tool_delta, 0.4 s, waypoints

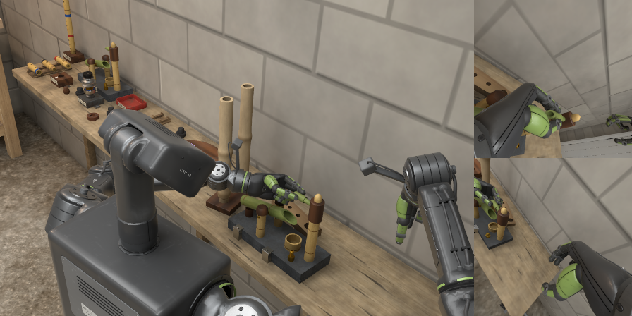R 364 660 798, -2 100 -3, 43 4 90, 46, tips 15 16 124, 24 77 125, 6 77 125, -10 40 66, -22 39 60. L 187 765 1049, 66 -5 -75, -73 -23 -64, 9, tips 15 -29 124, 24 -52 126, 6 -55 125, -10 -42 59, -22 -41 54. Base. Camera 971, 2 53 85, 100 -4 0

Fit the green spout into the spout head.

R500500500500500500499t500500500i500501500m500500500r500500500l500500500 L499499510500500500491t500494498i499503499m500503498r500500500l500500500 B500500500
